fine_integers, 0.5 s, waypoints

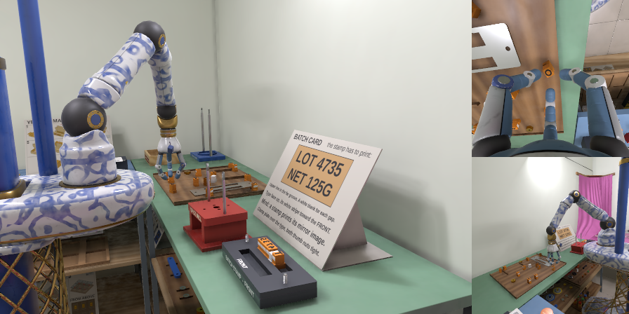R 336 365 79, 0 0 -100, -81 59 0, 35, tips 0 -26 146, 22 13 146, -22 13 147. Base. Camera 98 -1133 422, 31 93 -18, 95 -32 -3
33649,36464,7906,14216,-27995,-39,3510,0,-2555,14621,2199,1272,14640,-2224,1288,14673,0,0,0

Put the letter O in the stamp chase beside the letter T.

33220,36354,5885,14210,-28030,-72,3518,0,-2557,14616,2212,1270,14636,-2168,1210,14668,0,8,2
